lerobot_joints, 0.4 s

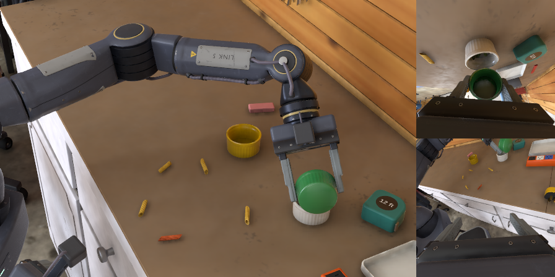R joints -5 19 -4 106 37 57 93, 439 -70 139, 5 75 -66, 93 -28 -24, 110. L joints 47 68 80 53 133 -70 100, 674 308 75, 40 -62 -68, 92 31 26, 69. Torso joints 498. Camera 793 -592 861, -26 75 -60, 95 33 -1
{"right_j1.pos": -5.4, "right_j2.pos": 18.8, "right_j3.pos": -4.3, "right_j4.pos": 106.0, "right_j5.pos": 36.7, "right_j6.pos": 56.8, "right_j7.pos": 92.8, "right_grip.pos": 100, "left_j1.pos": 47.1, "left_j2.pos": 67.8, "left_j3.pos": 79.8, "left_j4.pos": 53.0, "left_j5.pos": 133.1, "left_j6.pos": -69.7, "left_j7.pos": 100.5, "left_grip.pos": 62, "t1.pos": 498.2}

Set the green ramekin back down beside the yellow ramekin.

{"right_j1.pos": -5.4, "right_j2.pos": 18.8, "right_j3.pos": -4.3, "right_j4.pos": 106.1, "right_j5.pos": 36.7, "right_j6.pos": 56.8, "right_j7.pos": 92.7, "right_grip.pos": 100, "left_j1.pos": 37.4, "left_j2.pos": 63.2, "left_j3.pos": 72.0, "left_j4.pos": 49.3, "left_j5.pos": 125.7, "left_j6.pos": -76.7, "left_j7.pos": 100.8, "left_grip.pos": 53, "t1.pos": 498.2}
